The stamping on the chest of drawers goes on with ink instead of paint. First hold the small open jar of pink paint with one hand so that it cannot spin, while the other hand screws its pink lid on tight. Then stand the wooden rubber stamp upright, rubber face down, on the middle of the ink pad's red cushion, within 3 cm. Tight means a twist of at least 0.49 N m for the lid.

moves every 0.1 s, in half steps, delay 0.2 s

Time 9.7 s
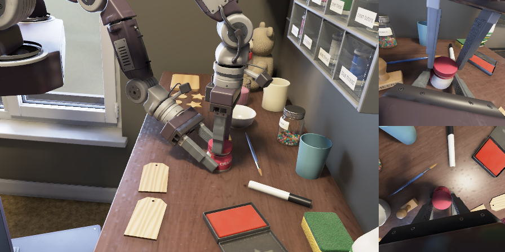C527 R524599421500600500462500408055e476489418 L526610419576548455449500414061e447522467

R497504501500600500500
R497504501500608500500
R497504501500610500500
R497504501500610500500
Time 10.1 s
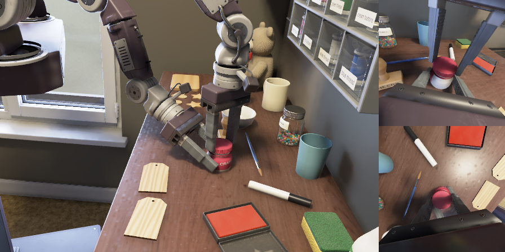C527 R524599421500600500411500454055e476489418 L526610419576548455449500414061e447522467

R498504499500610500500
R498504499500610500500
R498504499500610500500
R498504499500610500500
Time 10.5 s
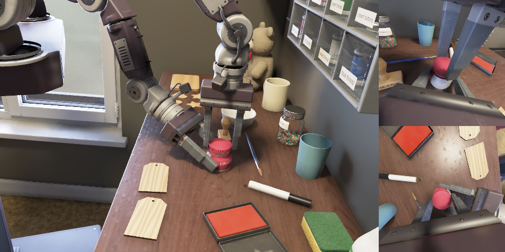C527 R524599421500600500405500532055e476489418 L526610419576548455449500414061e447522467

R498502499499608502500
R498502499499608502500
R498504499498610499500
R496504498498610499500
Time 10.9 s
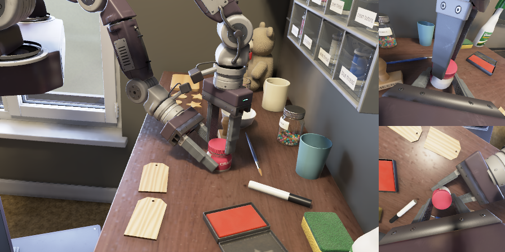C527 R524600421499600500457500590055e476489418 L526610419575548455449500414061e447522467

R496504498500610500500
R496502498499610502500
R496502498499610502500
R496502498500610500500
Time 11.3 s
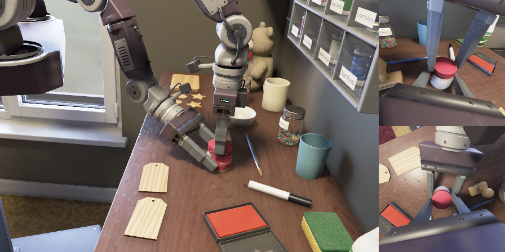C527 R524600421500600500536500593055e476489418 L526610419575548455449500414061e447522467

R496502498498610499500
R496502498499610502500
R496502500499610502500
R496502500499610502500
